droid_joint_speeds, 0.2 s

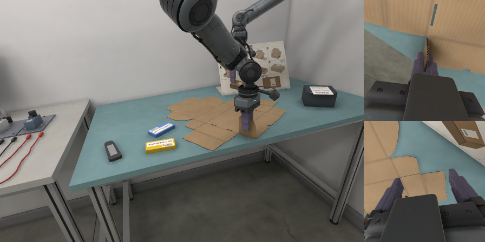R joints 57 30 -89 69 -64 -20 124, 486 -211 122, 0 0 -100, 1 -100 0, 94. L joints 37 31 -99 95 -51 -46 143, 231 123 44, -1 0 -100, 4 -100 0, 7. Torso joints 657. Base. Camera -117 733 408, 69 -58 -43, -68 -73 -10

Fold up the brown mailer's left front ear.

[0.00, 0.00, 0.00, 0.00, 0.00, 0.00, 0.00, 0.00, 0.14, -0.03, -0.02, -0.12, -0.03, 0.17, -0.09, 1.00, -0.001, 0.000, 0.000, 0.00]
